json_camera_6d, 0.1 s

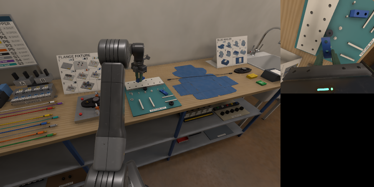R -10 -107 912, 0 77 64, 73 43 -53, 26. Camera 627, 0 -77 -63
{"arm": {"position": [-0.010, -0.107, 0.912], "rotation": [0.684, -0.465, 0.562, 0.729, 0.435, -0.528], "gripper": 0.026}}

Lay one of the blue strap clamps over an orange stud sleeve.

{"arm": {"position": [-0.071, -0.096, 0.895], "rotation": [0.477, -0.554, 0.683, 0.879, 0.299, -0.371], "gripper": 0.014}}
